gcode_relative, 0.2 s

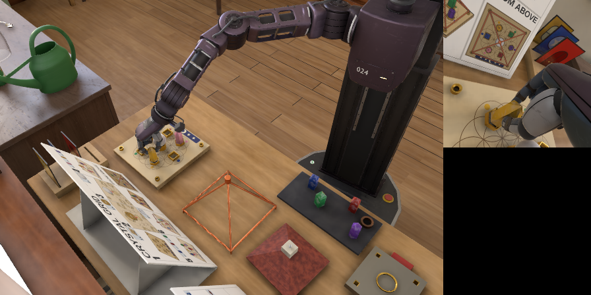R 636 -438 71, 1 0 -100, 78 -62 1, 9, tips 13 25 104, 13 54 105, 6 38 52, -8 35 47, -18 35 43. Base. Camera 1073 186 881, -52 -42 -75, -59 81 -5

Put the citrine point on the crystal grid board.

G91 G1 X-0.4 Y0.3 Z-4.6 A0.0 B0.0 C0.0 S0.0
M100 (ring) 0.1 0.9 -0.9
